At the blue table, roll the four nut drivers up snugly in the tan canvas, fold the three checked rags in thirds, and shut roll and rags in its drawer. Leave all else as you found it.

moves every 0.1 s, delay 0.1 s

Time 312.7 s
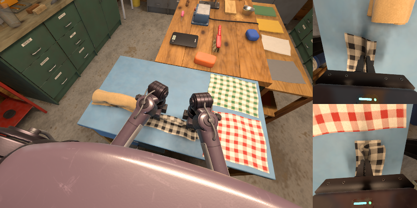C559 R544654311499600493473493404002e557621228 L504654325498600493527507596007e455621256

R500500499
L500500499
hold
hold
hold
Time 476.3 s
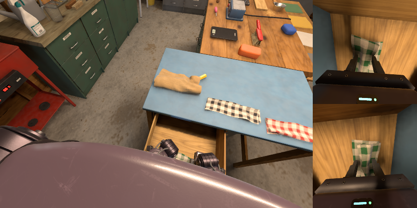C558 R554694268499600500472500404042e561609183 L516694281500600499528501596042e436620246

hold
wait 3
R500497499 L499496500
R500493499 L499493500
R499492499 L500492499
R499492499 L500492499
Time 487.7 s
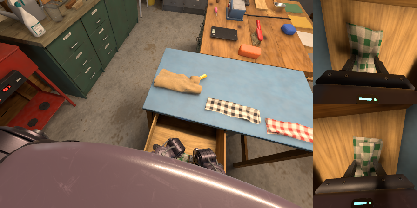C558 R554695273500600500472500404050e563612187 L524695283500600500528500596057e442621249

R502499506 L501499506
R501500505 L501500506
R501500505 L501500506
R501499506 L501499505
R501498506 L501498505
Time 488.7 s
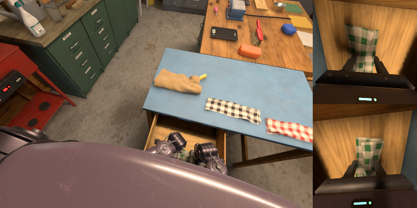C558 R556692277501600500472500404050e561614191 L525692288500600500528500596056e445621251

R501479492 L493479495
R502479492500500500510 L493480495
R502479492 L493480494
R502481493 L494481495
R501488496 L496488497
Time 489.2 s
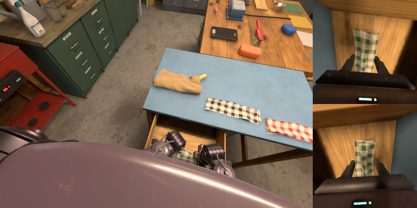C558 R557680274500600500472500404060e560611185 L522680285500600500527500596059e440621251

hold
hold
hold
R499489496499500500500 L499485501501501499500
R497477492498500501500 L497470503502501499500
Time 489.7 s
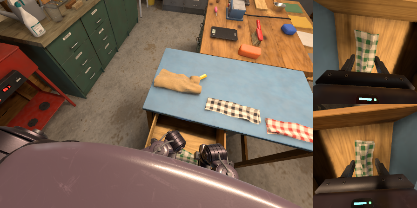C558 R558678273500600500472500404060e559610184 L522679285500600500527500596059e438621251

R496473490498500501500 L496466504502500500500
R497474490497500501500 L496468504502500500500
R498475491497500501500 L496469507502501499500
R497475490497500501500 L493470510502501499497
R496477486497500500500e502495492 L490472513504500499497
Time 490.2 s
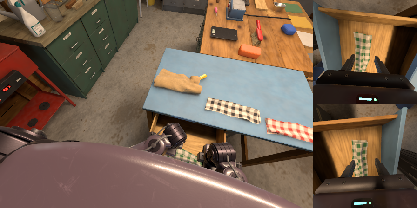C558 R556663268498600495472495404060e554608181 L520660289502600504528495596059e436620255

R494481482497500500500e505491487 L488474517505500499495
R493488477e504485482 L486478521506500499500e490497512
R492493475e506481477 L485481523506500499500e488497510
R492497474e511478476 L484482523506500498500
R493500474e514476477 L484482523506500498495
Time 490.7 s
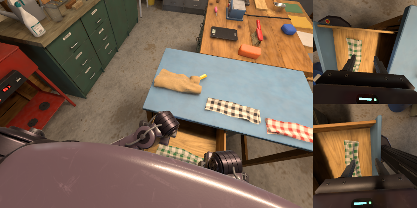C558 R553656258498600492472492404060e556601172 L513648299504599513528486595054e431619260

R493503475 L485484524506500499500
R493507478 L487485526506500499500
R496513486 L490489529
R499517494 L493493531
R500519499 L496496531499500500500
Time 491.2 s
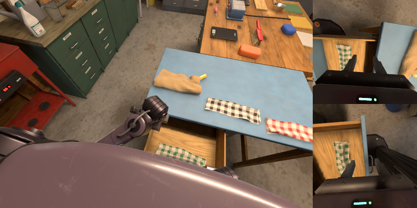C558 R550660247498600492472492404060e564590163 L506639315507597523528476593049e429618261

R500519501 L497497532499500500497
R500517502 L497498532
R500513503 L497498532499499501500
R501507506 L497498531
R501502507 L498498529500500500500
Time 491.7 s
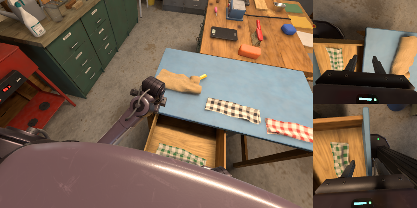C558 R550669248498600492472492404060e564593165 L504638334506598520527479594046e441621263

R501499504 L498499517
R500499500
L499498499
hold
hold
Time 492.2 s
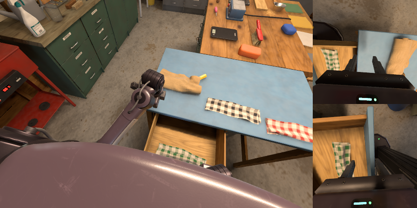C558 R551669249498600492472492404060e562595166 L504638340506598520527479594046e446620267

hold
L500500500
hold
hold
R501500503501500500500
R502500506
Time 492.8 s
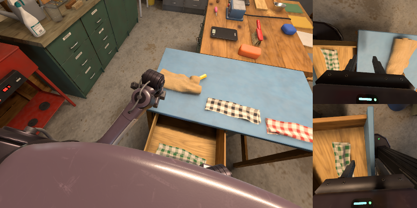C558 R551669249498600492472492404060e562595166 L504638340506598520527479594046e446620267

R502499508501500500500
R503499513502500499500
R505499519503500499500 L500500501
R506499522
R506499523502500500500
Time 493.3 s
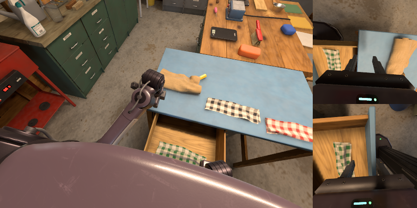C558 R552670254498600493472493404062e561598170 L504638340506598520527479594046e447620268

R506499522503500499500
R506500522
R506500523503500500500
R506500523503500500500
R506500523503500499500
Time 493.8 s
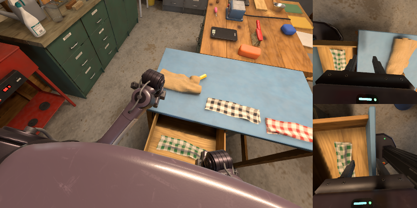C558 R555669264499600496472496404062e557605177 L504638340506598520527479594046e447620267

R506500523503500499500
R506500522
R506500522503500500500
R506500521
R505500519503500499500
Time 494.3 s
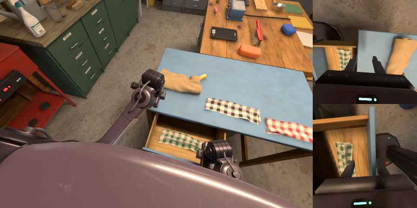C558 R558669274500600498472498404062e555611185 L504638340506598520527479594046e447620267

R504500516
R503500513
R503500512
R502500509
hold
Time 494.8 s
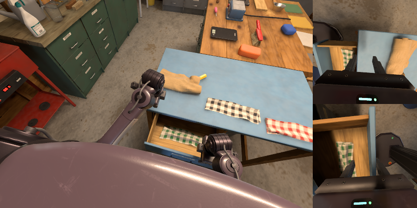C558 R560669281500600499472499404062e555614191 L504638340506598520527479594046e447620267

hold
hold
R500494501503500500500 L500499502499500500500
R499486499504500500500 L500499503
R500476500505500499500 L500499503499500501500
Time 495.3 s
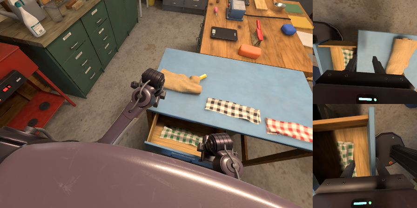C558 R560668281500600501472501404061e554614190 L504638341506598519527480594046e447620267

R500469501507500498500 L500499502499500501500
R501466503508500498500 L500498502499500500500
R501469505507499498500 L500498503499500500500
R503472515505496498500 L500498503499500500500
R506475525504491499497 L500499503499500500500
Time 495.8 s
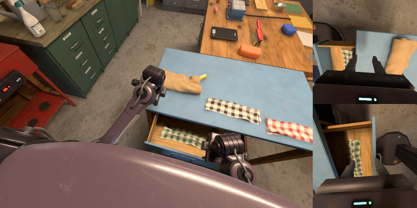C558 R560652283503599514474514404060e556611186 L504637343505598517528482594046e449620269

R507479533504488500500 L500499504499500500500
R507483537503488499500 L500499504499500501500
R508485538503488499500 L500498503498500501500
R509487538503487499497 L500498503
R508489537501487499500 L500498502499500500500
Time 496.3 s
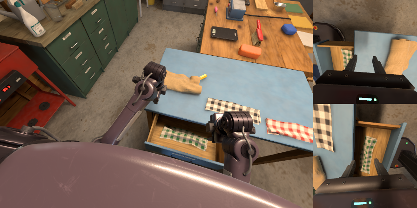C559 R565641302500598520496520402054e548619206 L505637345504599514528485595046e452619271

R507491537500487499500 L500498502
R506494537498486499500 L500499503499500500500
R505496536495486498500 L500499503
R505498535494486498500 L500498503499500501500
R505500535495486498497 L500498503
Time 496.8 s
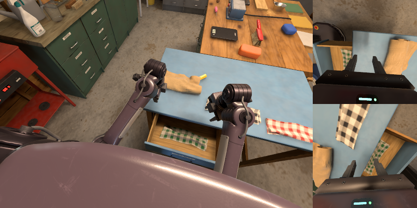C559 R569638324498599514523514404054e549620233 L505636347504599513528487595046e454619273

R505500536495486497500 L501498503499500500500
R505499536495486497500 L500498502499500500500
R505499535495486498496 L500498502499500500500
R505500532495487498500 L500499502499500500500
R503499519498492499500 L500499501
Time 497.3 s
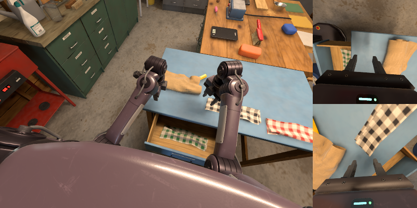C559 R572638344499600502549502413050e555613257 L505635348503599510528489595046e456618275

R501499505 L500499500
L500499498500500500500
hold
L500499499
hold
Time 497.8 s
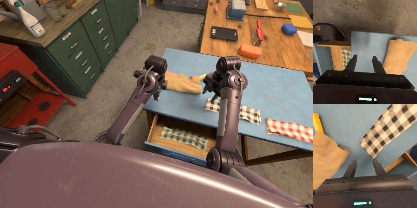C559 R572638347500600502553501415050e557611262 L505636349503599510528490595046e456618275

R500500500
hold
hold
hold
B505500500
B513501500
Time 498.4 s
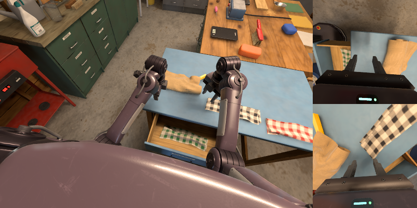C559 R572638347500600502553502415050e557611262 L505635349503599510528490595046e456618275

B522502500
R500502503499500500500 B530503500
R500501502 B537504500
B542505500
B544505499
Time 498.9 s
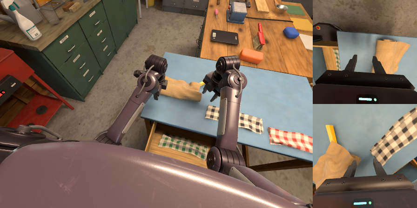C559 R573639348500600501553501415050e557610260 L505636350503599510528490595046e456618274

B544504499
B544504500
B541504500
B537504500
B531503500
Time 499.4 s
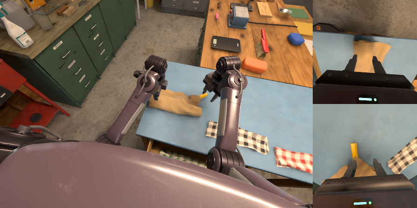C559 R572639347500600501553501415050e557610259 L505636349503599510528490596046e456618273

B523502500
B515501500
hold
hold
hold
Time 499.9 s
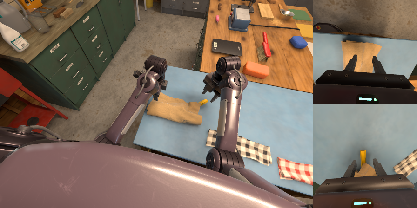C559 R572639346500600501553501415050e557611261 L505635348503599510528490596046e456618274

hold
hold
hold
hold
hold
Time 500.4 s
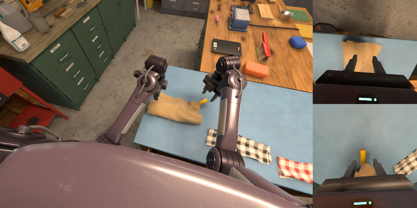C559 R572639347500600501553501415050e557610262 L505636349503599510528490596046e456618275

hold
hold
R499504500 L503505504499500500496
R498508501500501500500 L506512510497500501492
R497510502 L507514511496500501500
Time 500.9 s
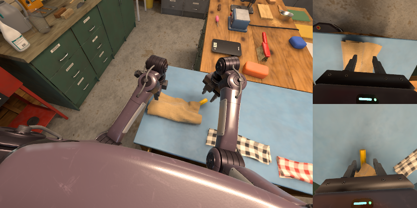C559 R572639347500600501553501415050e558610262 L506636350503600509528490596046e457618276

R497509502500501500500 L507513510497500501488
R497509500499502500500 L506513510497500501500
R497509500 L505512509497500501500
R497509501 L504513507497500501500
R498510500 L503513506
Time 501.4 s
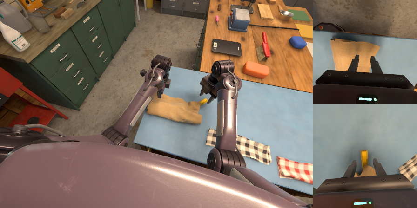C559 R571646349500600500550500414050e558611262 L510645356500600501528499596034e463615281

R499511499 L502512503
R499511499 L501510501500500500497
R499510499500501500500 L500511499
R499510499 L500511499
R500511499 L500511499
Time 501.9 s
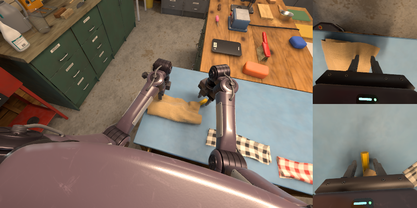C559 R570652349500600500550500413050e559611261 L511652358500600500528500596034e464614282

R500510499 L500510499
R500505499 L499506499
hold
hold
hold
hold
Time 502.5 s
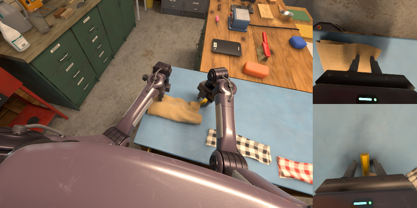C559 R570655349500600500550500413050e560611260 L511656358500600500528500596031e464615281

hold
hold
R499499498 L500499498
hold
hold
hold
R500499499500500500493
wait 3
